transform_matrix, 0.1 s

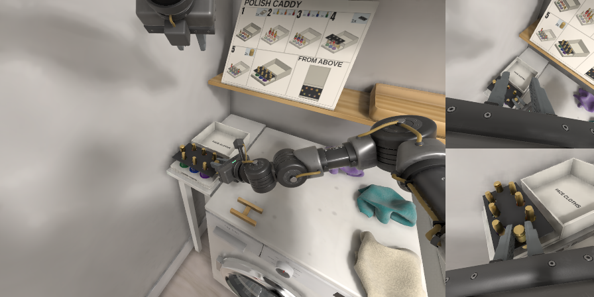R 607 -8 73, 69 57 -45, 63 -77 0, 19. L 564 37 470, 78 -8 -63, -11 -99 -1, 35. Base. Head -3 41. Camera 132 -5 558, 75 -4 -66, -5 -100 0
right matrix: 0.346 0.633 0.693 0.607 0.280 -0.775 0.567 -0.008 0.895 -0.002 -0.445 0.073; gripper: 0.019
left matrix: 0.622 -0.106 0.776 0.564 -0.072 -0.994 -0.078 0.037 0.780 -0.008 -0.626 0.470; gripper: 0.035
base: 0.000 0.000 0.000
head: -0.052 0.720

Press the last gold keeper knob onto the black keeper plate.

right matrix: 0.358 0.636 0.684 0.606 0.292 -0.772 0.565 -0.008 0.887 -0.002 -0.462 0.063; gripper: 0.009
left matrix: 0.623 -0.106 0.775 0.565 -0.072 -0.994 -0.078 0.037 0.779 -0.007 -0.627 0.469
head: -0.051 0.719
